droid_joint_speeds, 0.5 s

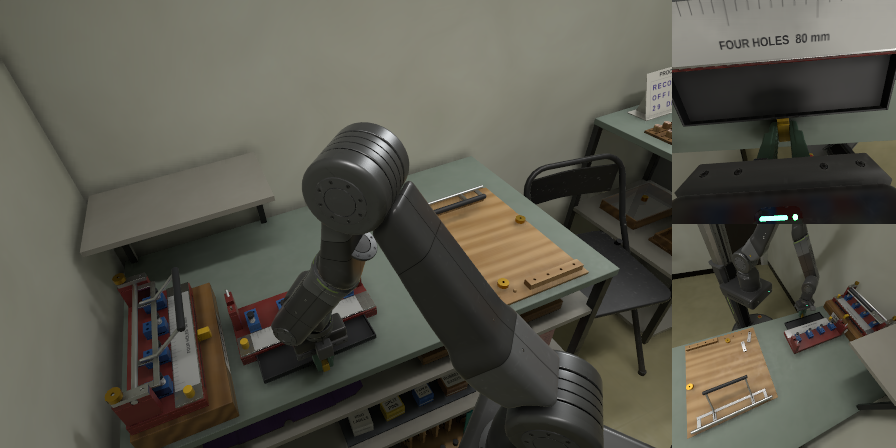R joints -8 46 102 0 32 -136, 488 -4 24, 0 0 -100, -58 -81 0, 15. Torso joints 485. Base. Camera 107 386 851, 47 -62 -63, -84 -54 -10

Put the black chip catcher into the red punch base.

[0.12, 0.08, -0.21, -0.01, 0.13, -0.09, 1.00, 0.000, 0.000, 0.000, 0.000]
